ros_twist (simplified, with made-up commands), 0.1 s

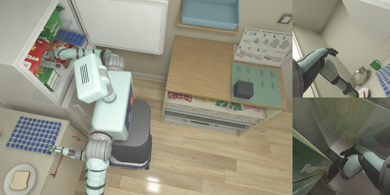R 597 -309 1237, 79 27 -55, 54 13 83, 37, tips 18 37 68, 20 83 106, 0 90 105. L 317 229 1114, 88 1 -47, -47 0 -88, 81, tips 13 26 94, 17 -104 94, 4 -104 95. Base. Camera -231 382 2250, 5 -44 -90, -100 -10 -1

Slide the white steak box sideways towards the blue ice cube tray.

right_twist: {linear: {x: 0.000, y: 0.000, z: 0.000}, angular: {x: 0.00, y: 0.00, z: 0.00}}
right_gripper: {position: 0.036}
right_thumb: {thumb_x: 0.000, thumb_y: 0.000, thumb_z: 0.000}
right_index: {index_x: -0.010, index_y: -0.029, index_z: 0.004}
right_middle: {middle_x: 0.026, middle_y: -0.008, middle_z: 0.001}
left_twist: {linear: {x: 0.000, y: 0.000, z: 0.000}, angular: {x: 0.00, y: 0.00, z: 0.00}}
left_gripper: {position: 0.081}
left_thumb: {thumb_x: 0.000, thumb_y: 0.000, thumb_z: 0.000}
left_index: {index_x: 0.000, index_y: 0.000, index_z: 0.000}
left_middle: {middle_x: 0.000, middle_y: 0.000, middle_z: 0.000}
cmd_vel: {linear: {x: 0.000, y: 0.000}, angular: {z: 0.00}}
